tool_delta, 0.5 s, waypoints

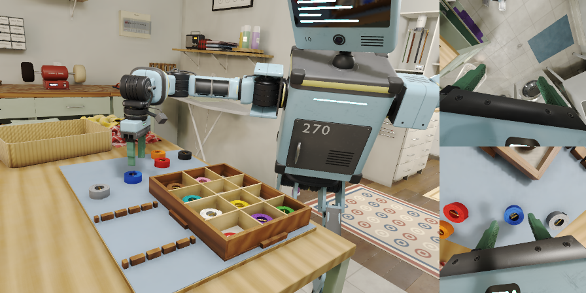R -226 310 846, 1 100 0, -13 0 -99, 62. L 705 55 672, 0 100 0, 99 0 -17, 110. Base. Camera 1278, 2 29 96, 100 -8 0

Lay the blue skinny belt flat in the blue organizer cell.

R488501528500499500500 L500500500 B500500500
